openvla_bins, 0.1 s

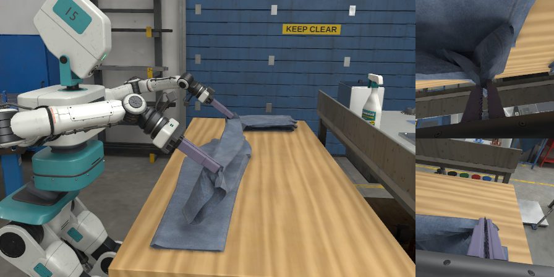R 16 73 1006, 81 58 8, -9 26 -96, 4. L 104 -108 1778, 80 60 11, 6 -25 97, 10. Base. Camera 517, 1 -97 -26

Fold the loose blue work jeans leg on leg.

122 131 129 128 128 124 5 125 130 130 128 131 127 10 128 128 128
